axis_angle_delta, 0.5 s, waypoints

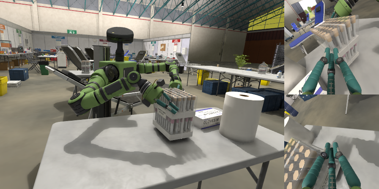R 560 -383 174, 86 0 -50, 0 -100 0, 11. L 505 -135 182, 22 -96 -18, -97 -24 10, 12. Camera 692 -1058 412, -38 89 -25, 91 40 5

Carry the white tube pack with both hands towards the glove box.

right position: 0.1 1.3 -1.6; rotation: 0.16 -0.40 0.90 1.4; gripper: 1.3
left position: 0.1 -0.2 -1.4; rotation: -0.66 -0.61 -0.44 0.6; gripper: 1.2
